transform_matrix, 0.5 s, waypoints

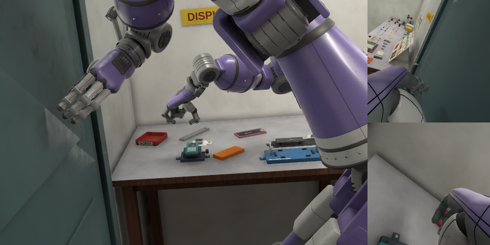R 400 -281 122, -3 -27 -96, 99 -12 0, 29, tips 16 17 107, 16 77 108, 6 44 74, -10 40 66. L 459 302 361, 80 23 -55, 32 -95 7, 96, tips 15 12 123, 21 -106 124, 4 -106 125, -13 -107 122. Base. Camera 27 1064 545, 25 -92 -29, -97 -24 -9
right matrix: 0.116 0.993 -0.028 0.400 0.955 -0.120 -0.270 -0.281 -0.271 0.005 -0.962 0.122; gripper: 0.029; thumb: 0.016 0.017 0.107; index: 0.016 0.077 0.108; middle: 0.006 0.044 0.074; ring: -0.010 0.040 0.066
left matrix: 0.505 0.317 0.803 0.459 0.227 -0.946 0.231 0.302 0.833 0.065 -0.549 0.361; gripper: 0.096; thumb: 0.015 0.012 0.123; index: 0.021 -0.106 0.124; middle: 0.004 -0.106 0.125; ring: -0.013 -0.107 0.122
base: 0.000 0.000 0.000

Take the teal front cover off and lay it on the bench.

right matrix: 0.104 0.993 -0.052 0.389 0.890 -0.116 -0.441 -0.292 -0.444 -0.001 -0.896 0.106; index: 0.016 0.077 0.107; ring: -0.010 0.040 0.065
